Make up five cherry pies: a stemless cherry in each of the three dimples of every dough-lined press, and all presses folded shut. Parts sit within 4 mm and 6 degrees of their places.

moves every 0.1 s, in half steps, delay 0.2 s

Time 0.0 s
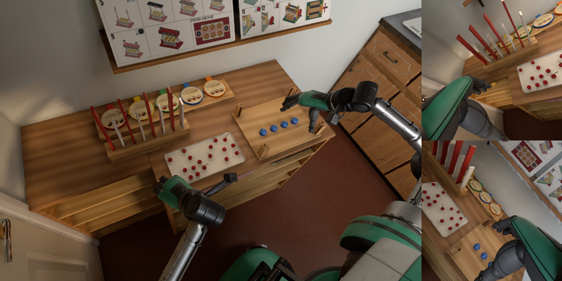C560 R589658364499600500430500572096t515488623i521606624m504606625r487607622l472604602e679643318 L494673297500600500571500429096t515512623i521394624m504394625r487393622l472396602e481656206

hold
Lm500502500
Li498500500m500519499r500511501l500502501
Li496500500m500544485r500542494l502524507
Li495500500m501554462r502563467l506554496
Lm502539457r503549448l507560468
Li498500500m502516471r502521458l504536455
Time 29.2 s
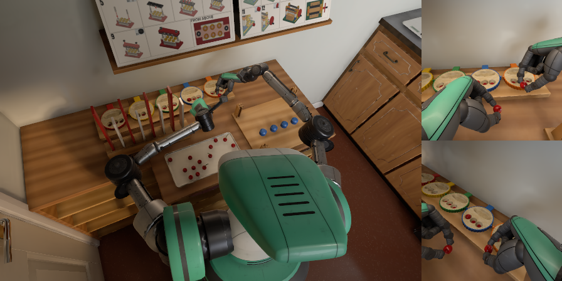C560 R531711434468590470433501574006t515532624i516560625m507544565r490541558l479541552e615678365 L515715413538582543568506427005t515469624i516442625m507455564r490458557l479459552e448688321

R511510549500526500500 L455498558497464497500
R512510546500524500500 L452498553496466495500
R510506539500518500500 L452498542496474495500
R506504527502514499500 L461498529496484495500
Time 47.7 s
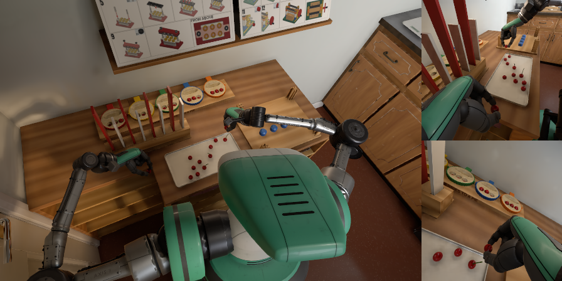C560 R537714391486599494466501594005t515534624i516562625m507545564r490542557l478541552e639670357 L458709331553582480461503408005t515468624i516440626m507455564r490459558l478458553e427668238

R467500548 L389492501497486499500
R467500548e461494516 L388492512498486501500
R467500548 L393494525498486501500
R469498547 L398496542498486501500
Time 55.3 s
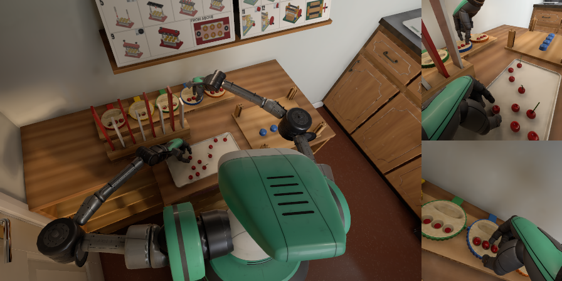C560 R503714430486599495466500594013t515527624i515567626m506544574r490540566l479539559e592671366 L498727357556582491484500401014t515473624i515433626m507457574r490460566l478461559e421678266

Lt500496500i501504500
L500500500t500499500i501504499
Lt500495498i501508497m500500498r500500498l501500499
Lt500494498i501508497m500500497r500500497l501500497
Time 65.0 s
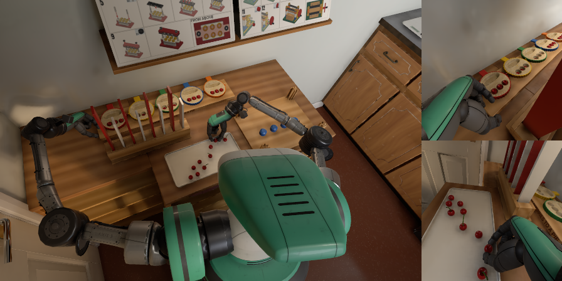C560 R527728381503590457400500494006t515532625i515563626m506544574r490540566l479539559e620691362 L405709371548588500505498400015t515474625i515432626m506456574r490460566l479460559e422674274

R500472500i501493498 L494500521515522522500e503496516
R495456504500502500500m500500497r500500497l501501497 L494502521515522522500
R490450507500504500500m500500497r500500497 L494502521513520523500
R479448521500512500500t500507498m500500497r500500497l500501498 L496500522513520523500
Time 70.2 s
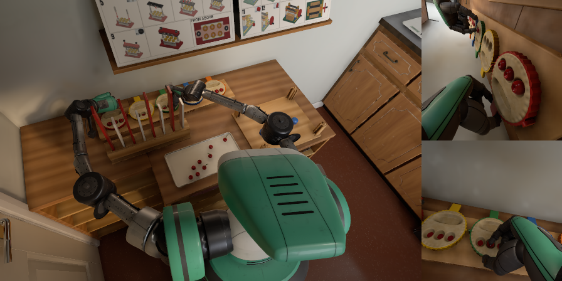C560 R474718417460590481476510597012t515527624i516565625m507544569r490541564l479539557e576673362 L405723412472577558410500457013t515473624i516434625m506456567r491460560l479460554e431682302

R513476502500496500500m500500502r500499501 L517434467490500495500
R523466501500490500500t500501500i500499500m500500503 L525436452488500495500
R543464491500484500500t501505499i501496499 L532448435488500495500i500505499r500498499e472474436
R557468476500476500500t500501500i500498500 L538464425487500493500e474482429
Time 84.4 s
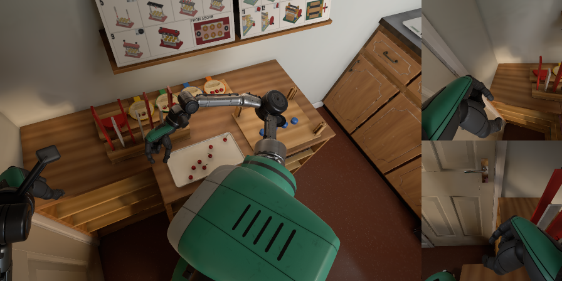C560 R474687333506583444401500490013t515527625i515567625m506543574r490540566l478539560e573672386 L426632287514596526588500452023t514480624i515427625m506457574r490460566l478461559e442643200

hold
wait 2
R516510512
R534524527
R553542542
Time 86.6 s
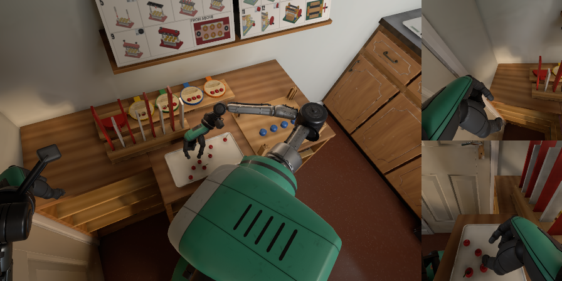C560 R503719353505583444400500490013t515527625i515567625m506543574r490540566l478539560e606668371 L426632287514596526588500452023t514480624i515427625m506457574r490460566l478461559e442643200

R502518487t500503500i500498500
R503508495t500506500i500495500
R501504497
Rt500505500i500495500
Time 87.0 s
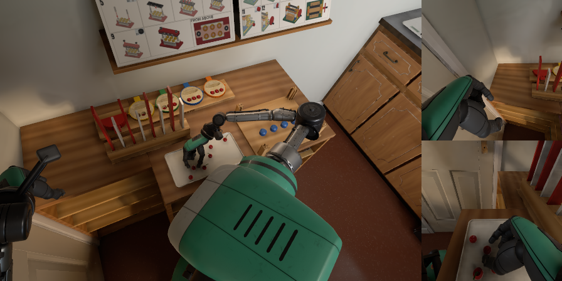C560 R504727348506583444400500490013t515527625i515567625m506543574r490540566l478539560e606668371 L426632287514596526588500452023t514480624i515427625m506457574r490460566l478461559e442643200

Rt500502499i500498499
Rt501506498i501494498m500500499r500500499l501501498
Rt501507498i501493498m500500497r500500497
R500496500l501500497
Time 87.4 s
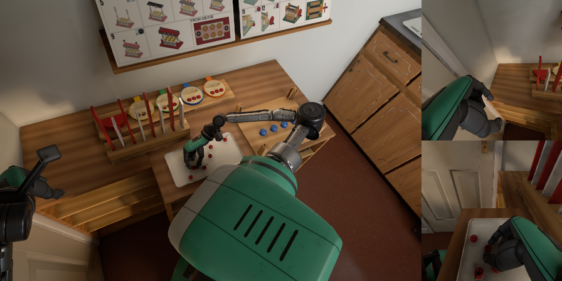C560 R504728347505583444400500490005t515532625i515563625m506543574r490540566l478539560e606668371 L426632287514596526588500452023t514480624i515427625m506457574r490460566l478461559e442643200

R500486500m500500497r500500497l500500497
R500472500m500500497r500500497
R502456506m500500497r500500497l500500498
R507448517498502501500m500500497r500500497l501501498
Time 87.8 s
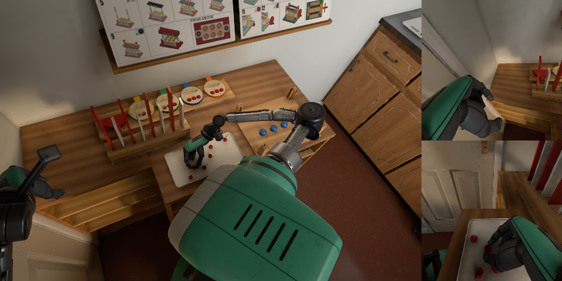C560 R504727347505583444400500490004t515533624i516561625m506543571r490540563l479539556e606668371 L426632287514596526588500452023t514480624i515427625m506457574r490460566l478461559e442643200

R514450538498506501500
R520460559497510499500m500500497r500501498l500501498
R525468580499512498500
R525474595500514500500
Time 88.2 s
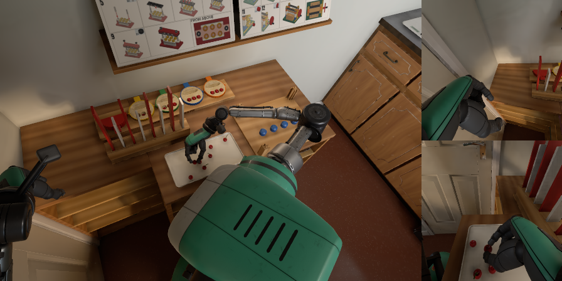C560 R505717351504583444400499492004t515533624i516561625m506544567r490540559l479540554e609667369 L426632287514596526588500452023t514480624i515427625m506457574r490460566l478461559e442643200

R522476604500516500500m500501499r499501499
R516478606498516501500
R504480606500516500500e484512515
R491484605500518500500
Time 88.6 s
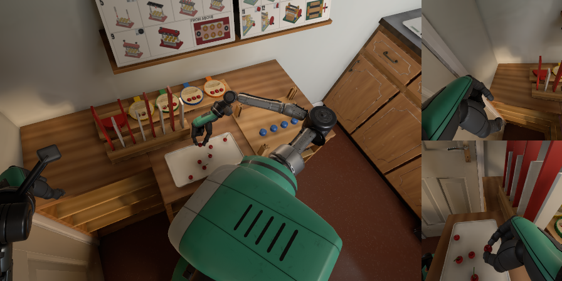C560 R510711369499582443400500502004t515533624i516561625m506544565r490541558l478541552e612666366 L426632287514596526588500452023t514480624i515427625m506457574r490460566l478461559e442643200

R473488601499520498500
R456492595499522498500
R438498584502522499500
R425502574502522499500
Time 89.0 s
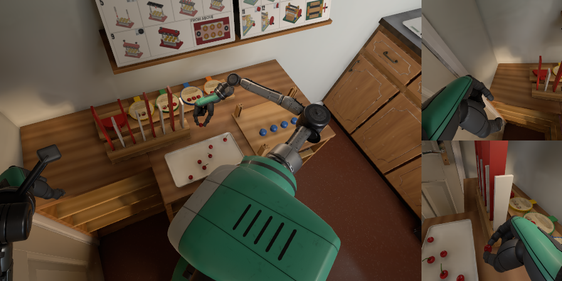C560 R509708391491582443401500515005t515533624i516561625m507545564r490542557l478541552e607668370 L426632287514596526588500452023t514480624i515427625m506457574r490460566l478461559e442643200

R411506557502522499500
R402508541502520499500
R395510526502520499500
R393512514502520499500
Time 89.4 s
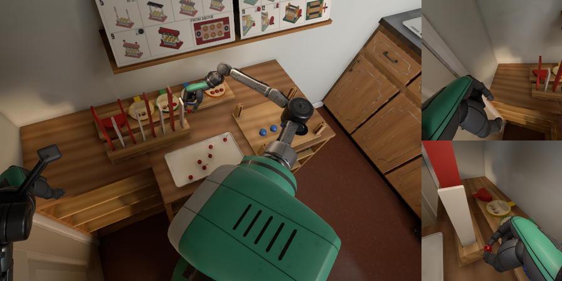C560 R494708406483582445404501529005t515533624i516561625m507545564r490542557l478541552e594671379 L426632287514596526588500452023t514480624i515427625m506457574r490460566l478461559e442643200

R392512502502520499500
R391512492503518501500
R391514486503516501500
R392514481503516501500e426506511
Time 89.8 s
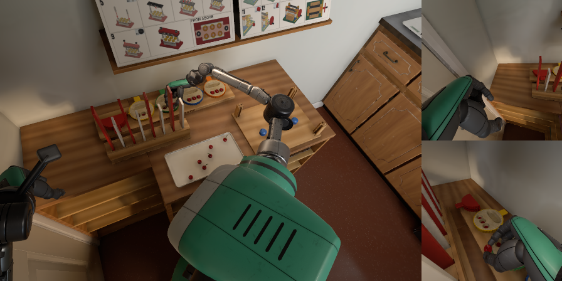C560 R473710411477582447409502542005t515533624i516561625m507545564r490542557l478541552e579675385 L426632287514596526588500452023t514480624i515427625m506457574r490460566l478461559e442643200

R395514478503516501500
R404512475503516501500
R423510476503514501500
R446504481503512501500
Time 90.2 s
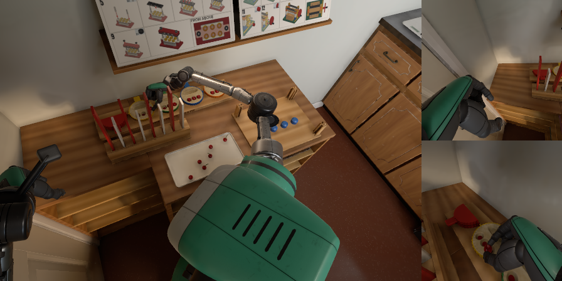C560 R451713409471582451414501551005t515533624i516561625m507545564r490542557l478541552e564677387 L426632287514596526588500452023t514480624i515427625m506457574r490460566l478461559e442643200

R472502490
R490500495
hold
hold
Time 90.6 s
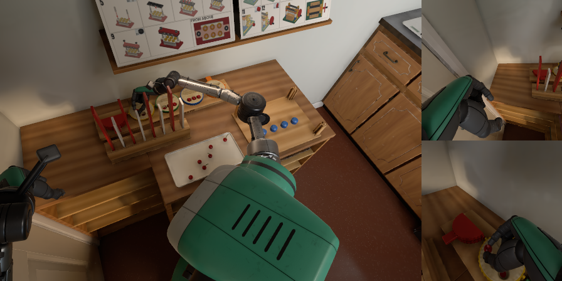C560 R439714405468583454419500558005t515533624i516561625m507545564r490542557l478541552e555678387 L426632287514596526588500452023t514480624i515427625m506457574r490460566l478461559e442643200

R504512499
R506524498t500505499i501496499
R504526499t500502500i500499500
R502518499t500499500i500501500
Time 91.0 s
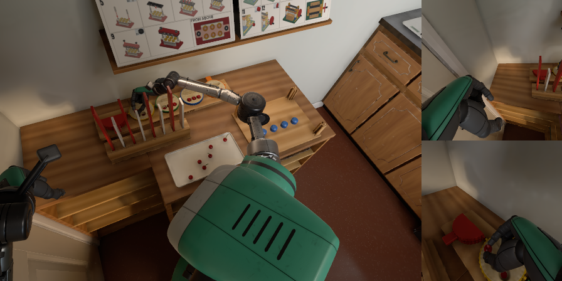C560 R439715405467583454419500558005t515533624i516561625m507545564r490542557l478541552e556678387 L426632287514596526588500452023t514480624i515427625m506457574r490460566l478461559e442643200

R500510500t500499500
Rt500498500i500502500
R500500500t500497500
R503496497499500498500i500503500
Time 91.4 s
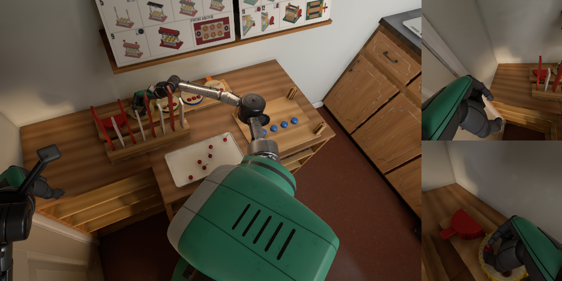C560 R440719405467583454419500558007t515532625i516563625m507545564r490542557l478541552e556679387 L426632287514596526588500452023t514480624i515427625m506457574r490460566l478461559e442643200

R513482490493500492500t500497500m500499503r500500502l500500502
R522470483489500485500t500497500m500498504l500499503
R519484486491500486500m500498505r500499506
R508508493i499500500m500498504r500500504
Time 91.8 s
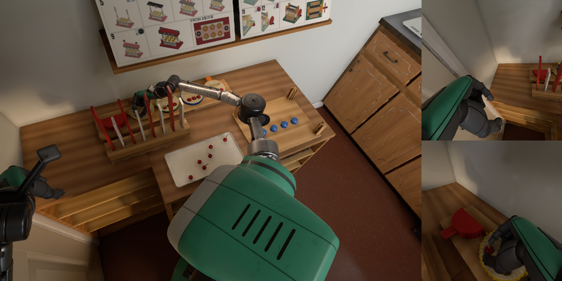C560 R440718404469582453419503558011t515529625i516566625m507544565r490542558l478541553e556679387 L426632287514596526588500452023t514480624i515427625m506457574r490460566l478461559e442643200

R501520497m500500502r500501503l500500502
R500514500m500500502r500500502
R500498500m500500502
R504488499i500501500m500500502l501500502
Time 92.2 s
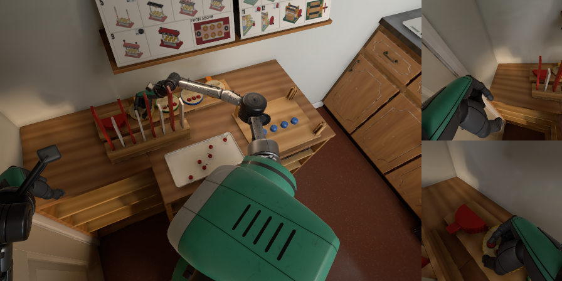C560 R443718402474582449419510558012t515527624i515566625m507542570r490542563l478540556e556678387 L426632287514596526588500452023t514480624i515427625m506457574r490460566l478461559e442643200

R516478503500498500500i500501500r500499501
R533472513500494500500m500501501
R561474521499490503500m500501501r500499501
R587478523499486503500r500500501l500499501
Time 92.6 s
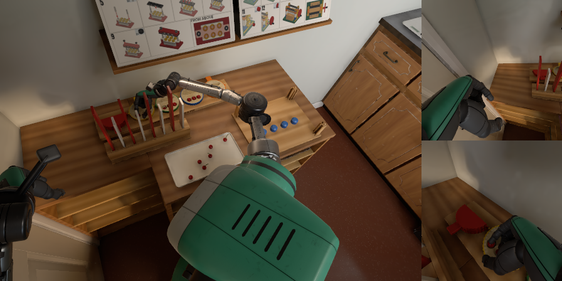C560 R444716402474582449419510557012t515527624i515567625m507542572r490541565l478540558e558678387 L426632287514596526588500452023t514480624i515427625m506457574r490460566l478461559e442643200

R603480522501484502500m500501501
R609480520500482500500
R611482514498478501500m499501501l501500500
R613484507499476503500
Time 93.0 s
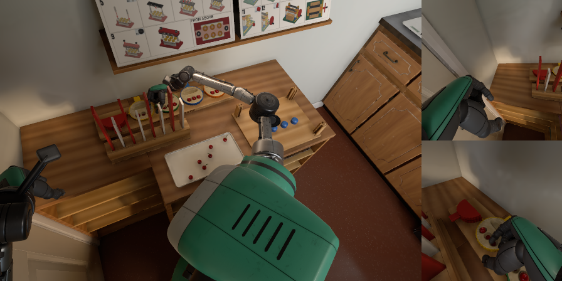C560 R460711406477582447414509550013t515527624i515567625m507543573r490540566l478539559e570676387 L426632287514596526588500452023t514480624i515427625m506457574r490460566l478461559e442643200

R614486496501474502500
R612488484501474502500
R605492467499472503500
R599496455499472503500
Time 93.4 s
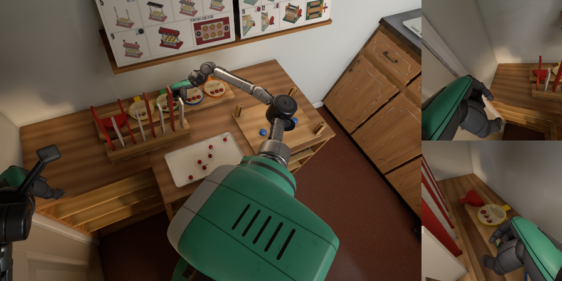C560 R483708408485582445407507537014t515527624i515567625m506543574r490540566l479539559e585674383 L426632287514596526588500452023t514480624i515427625m506457574r490460566l478461559e442643200

R589500437499470503500e563488466
R576504420499470503500e560494463
R554508406499468503500
R535512397499468503500
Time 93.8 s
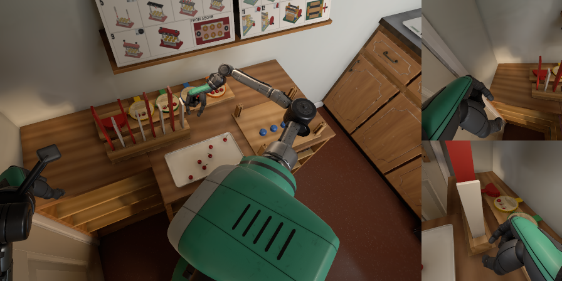C560 R504707399494582443402505518014t515527625i515567625m506543574r490540566l479539559e599670376 L426632287514596526588500452023t514480624i515427625m506457574r490460566l478461559e442643200

R510514390499470503500
R492514387499472503500
R476516388499474503500
R462516392499476503500
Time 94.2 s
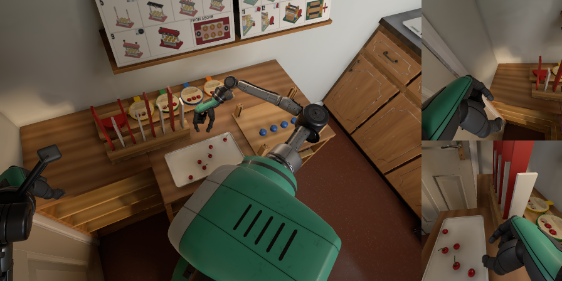C560 R511709378504582443400503497014t515527625i515567625m506543574r490540566l479539559e608669370 L426632287514596526588500452023t514480624i515427625m506457574r490460566l478461559e442643200

R453514397499478503500
R452512408501480504500
R461510428501482504500
R473506448501488502500
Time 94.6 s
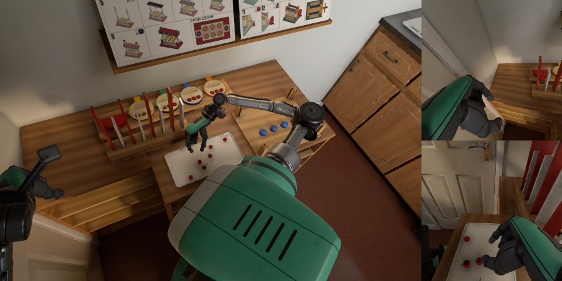C560 R505713356513582444402501480014t515527624i515567625m506543574r490540566l479539559e603669373 L426632287514596526588500452023t514480624i515427625m506457574r490460566l478461559e442643200

R485502473498494501500
R495500491
hold
hold
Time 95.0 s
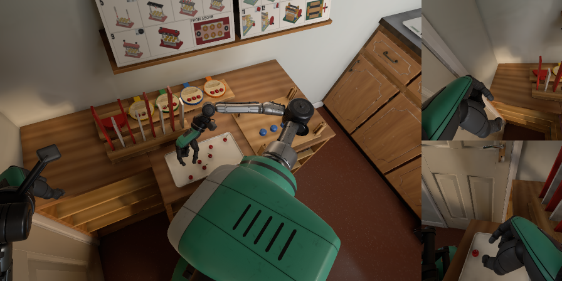C560 R498714345517583446404500471014t515527625i515567625m506543574r490540566l479539559e596671378 L426632287514596526588500452023t514480624i515427625m506457574r490460566l478461559e442643200

hold
R507526481
R512552465
R515558460
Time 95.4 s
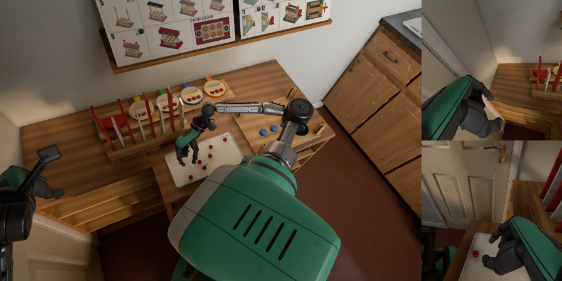C560 R498714345517582446404500471014t515527625i515567625m506543574r490540566l479539559e596671378 L426632287514596526588500452023t514480624i515427625m506457574r490460566l478461559e442643200

R511548467
R508532479
R505518488t501503500i500498500
R503508495t500506500i500495500
